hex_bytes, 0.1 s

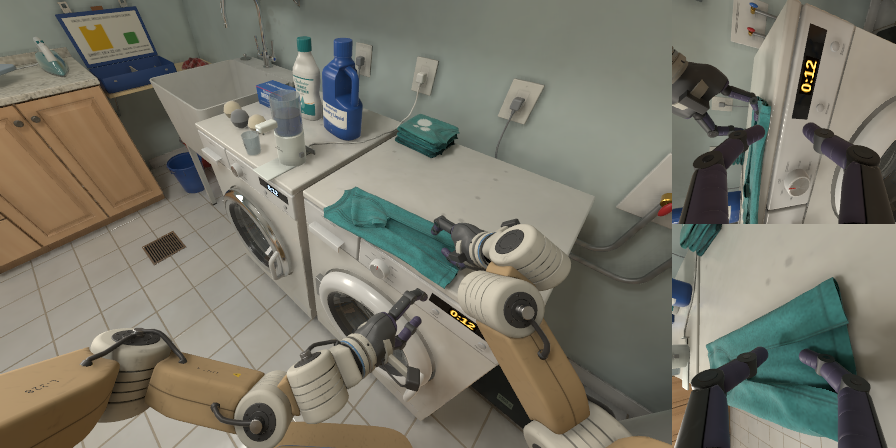R 230 448 379, -9 70 71, 47 65 -59, 33, tips 0 -25 146, 0 24 147. L 153 475 233, 76 29 59, -7 93 -37, 40, tips 0 28 146, 0 -28 146. Base. Head 3 46. Camera 479, 0 72 70, 100 0 0

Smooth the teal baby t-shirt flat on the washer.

7E080C7EA800800800B6B800800800800800800800800800800800800AF7800800800800800800800800800800800
